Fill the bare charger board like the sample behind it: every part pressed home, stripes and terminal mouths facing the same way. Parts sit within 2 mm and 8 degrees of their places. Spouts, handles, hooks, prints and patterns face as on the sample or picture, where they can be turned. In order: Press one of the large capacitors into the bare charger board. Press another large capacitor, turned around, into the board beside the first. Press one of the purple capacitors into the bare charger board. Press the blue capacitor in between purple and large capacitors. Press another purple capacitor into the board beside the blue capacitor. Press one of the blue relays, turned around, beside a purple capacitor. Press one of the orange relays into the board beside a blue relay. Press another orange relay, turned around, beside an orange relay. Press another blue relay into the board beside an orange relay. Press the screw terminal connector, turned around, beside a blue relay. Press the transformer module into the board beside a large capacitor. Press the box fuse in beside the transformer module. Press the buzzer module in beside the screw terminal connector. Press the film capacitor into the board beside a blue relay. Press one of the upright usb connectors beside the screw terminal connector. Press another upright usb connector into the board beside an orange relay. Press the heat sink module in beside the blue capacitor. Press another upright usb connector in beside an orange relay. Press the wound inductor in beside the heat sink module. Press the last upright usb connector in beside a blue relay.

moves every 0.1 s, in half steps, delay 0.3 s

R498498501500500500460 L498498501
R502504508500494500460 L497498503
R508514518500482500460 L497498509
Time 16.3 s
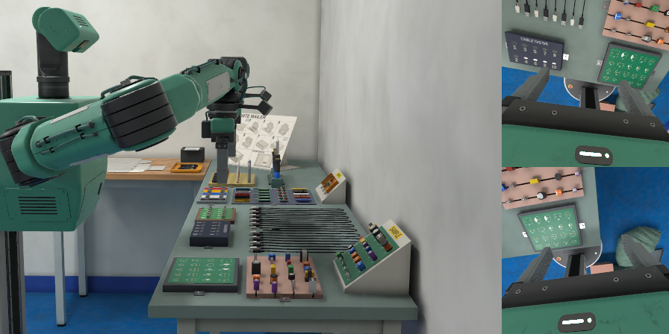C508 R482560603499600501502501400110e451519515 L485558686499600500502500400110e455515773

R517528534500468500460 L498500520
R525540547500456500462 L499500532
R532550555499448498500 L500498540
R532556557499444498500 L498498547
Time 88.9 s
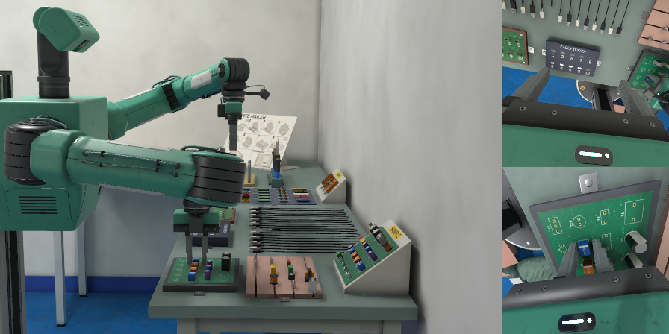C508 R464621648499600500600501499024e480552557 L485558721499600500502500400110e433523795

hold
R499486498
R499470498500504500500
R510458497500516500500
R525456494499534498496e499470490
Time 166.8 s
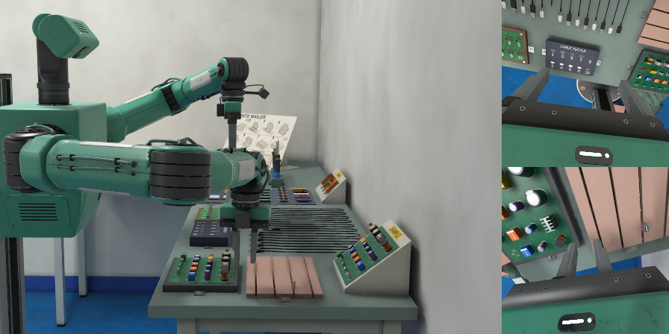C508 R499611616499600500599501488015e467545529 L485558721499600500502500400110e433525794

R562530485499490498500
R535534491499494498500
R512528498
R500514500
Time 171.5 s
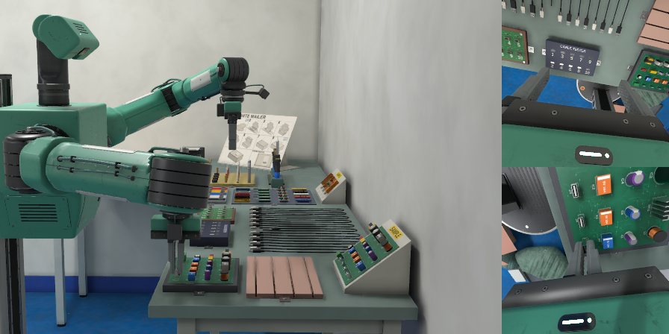C508 R455618619499600500600501500005e466549528 L485558721499600500502500400110e433526794

R497508497500500500500
R498510501
R499514503
R498522501
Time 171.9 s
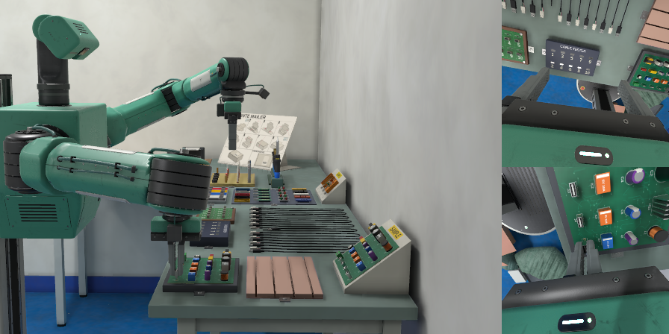C508 R455619619499600500600501499005e466550527 L485558721499600500502500400110e433526794

R497526499
R499522498
R499522498
hold
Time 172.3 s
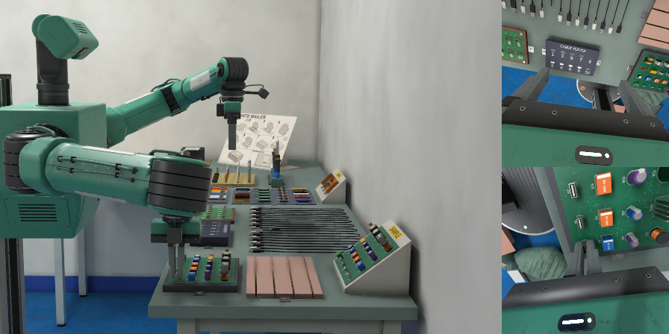C508 R455621619499600499600501499005e466551528 L485557721499600500502500400110e433526794

hold
R497510499
R498498501500500500510
R498496501500500500509
hold
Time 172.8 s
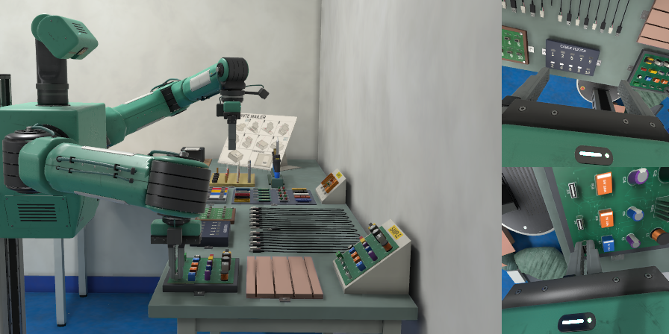C508 R455621619499600500600501499005e466551528 L485558721499600500502500400110e433526794

hold
hold
hold
R499486498
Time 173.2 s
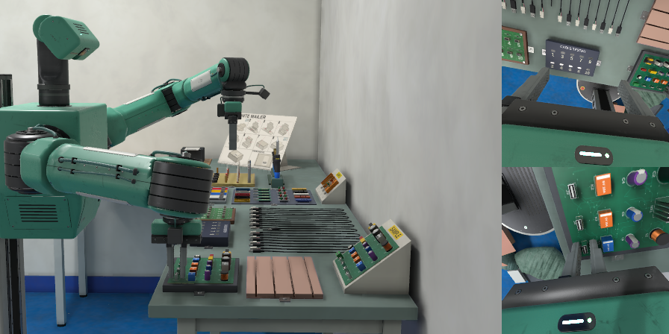C508 R455620619499600499600501499014e466551528 L485558721499600500502500400110e433526794

R499468498
R498444501
R495426504500500500540
R489412512500500500540
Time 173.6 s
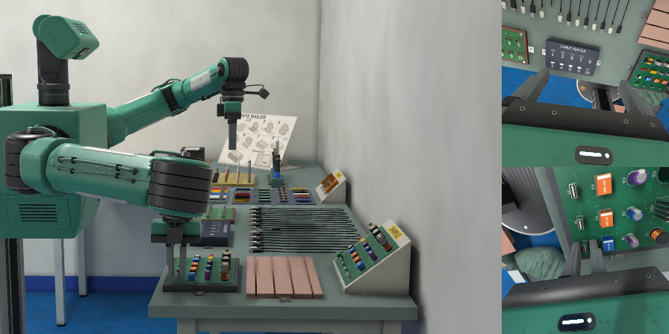C508 R455619619499600499600501499014e466550528 L485558721499600500502500400110e433526794

R481408521500500500540
R474416529500500500540
R470430537500500500540e519446540
R473448534500500500526
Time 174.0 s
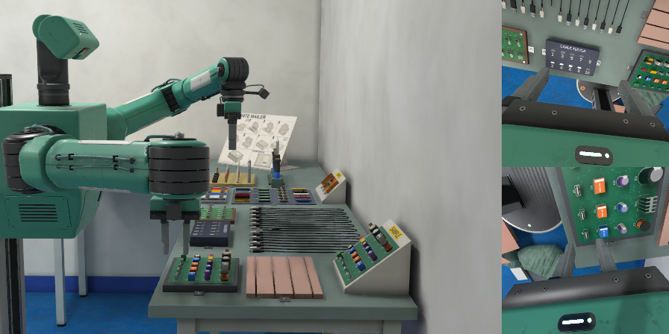C508 R454602621499600500600501499055e467538530 L485558721499600500502500400110e433526794

R480468523
R488484510
hold
R497500499
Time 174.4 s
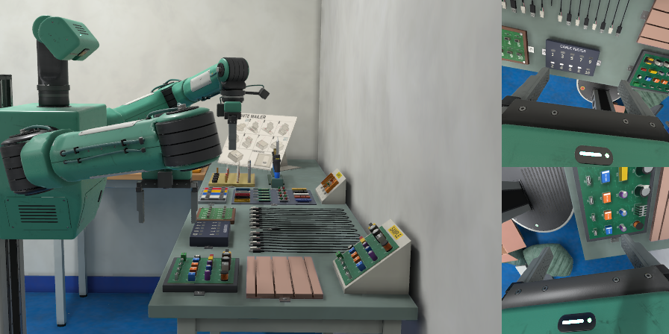C508 R448588628500600499600500499110e470529538 L485558721499600500502500400110e433526794

hold
hold
hold
hold
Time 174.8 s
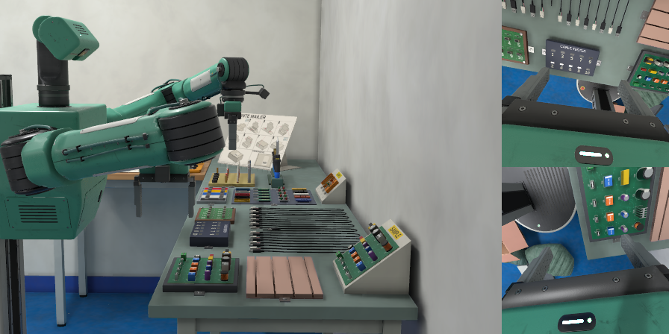C508 R447587628499600499600501499110e470529539 L485558721499600500502500400110e433526794

hold
hold
hold
hold
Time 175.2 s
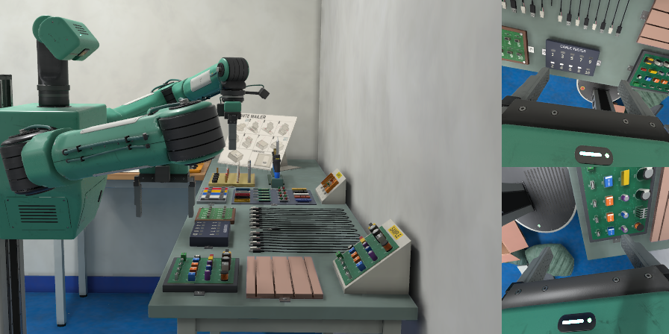C508 R447587629499600499600501499110e470529539 L485558721499600500502500400110e433526794

hold
hold
hold
hold
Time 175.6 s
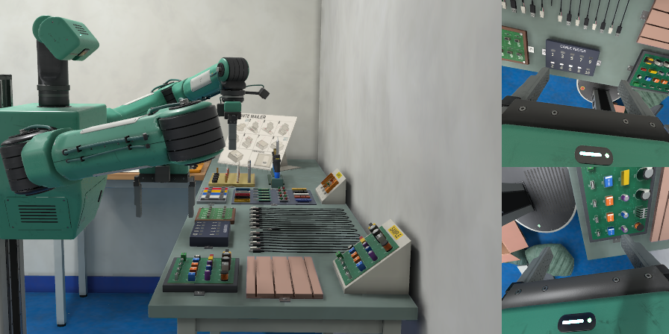C508 R447587629499600499600501499110e470529539 L485558721499600500502500400110e433526794

done
